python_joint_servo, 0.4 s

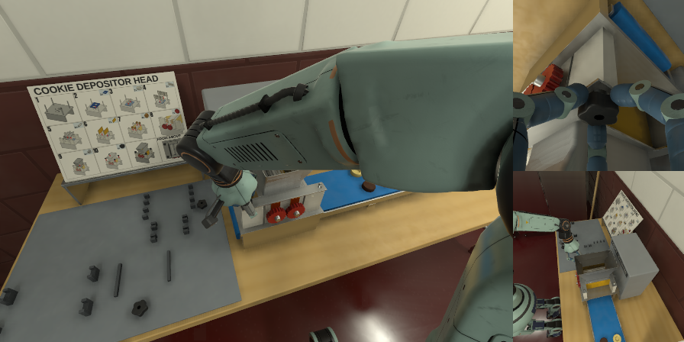R joints -29 0 114 -29 55 30, 385 118 995, 22 -24 -95, 95 27 15, 28, tips 0 -18 145, 16 11 145, -25 13 146. Torso joints 185. Base. Camera 56 187 1437, 68 -21 -70, -29 -96 0
arm.servo_j([-0.502, 0.002, 1.987, -0.503, 0.967, 0.527])
arm.gripper.move(0.028)
arm.move_thumb(0.000, -0.018, 0.145)
arm.move_index(0.016, 0.011, 0.145)
arm.move_middle(-0.025, 0.013, 0.146)
torso.move(0.185)
base.move(0.000, 0.000, 0.000)

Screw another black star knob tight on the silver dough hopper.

arm.servo_j([-0.534, -0.054, 2.110, -0.558, 0.850, 0.436])
arm.gripper.move(0.043)
arm.move_thumb(0.000, -0.032, 0.146)
arm.move_index(0.027, 0.016, 0.146)
arm.move_middle(-0.034, 0.020, 0.146)
